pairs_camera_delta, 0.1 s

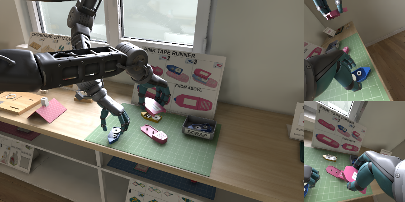R -3 8 789, -8 83 55, 76 -31 57, 45, tips 16 14 124, 21 74 125, 4 74 125, -12 73 121. L -154 115 932, -4 92 39, -98 -11 17, 56, tips 15 -11 124, 21 -82 126, 4 -82 125, -13 -83 121. Base. Camera 593, 2 -87 -48

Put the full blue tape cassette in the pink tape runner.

R: position x=+0 y=+0 z=+0 grip=-15 thumb thumb_x=+0 thumb_y=+24 thumb_z=-5 index index_x=+0 index_y=-13 index_z=-3 middle middle_x=+0 middle_y=-7 middle_z=-2 ring ring_x=+0 ring_y=-4 ring_z=-1 | L: position x=+2 y=+0 z=+2 rotation rx=+0.0 ry=-0.4 rz=-0.2 grip=+1 thumb thumb_x=+0 thumb_y=+1 thumb_z=+0 index index_x=+0 index_y=-1 index_z=+0 middle middle_x=+0 middle_y=+0 middle_z=+0 ring ring_x=+0 ring_y=+1 ring_z=+0 | base forward=+0 left=+0 turn_left=+0.0
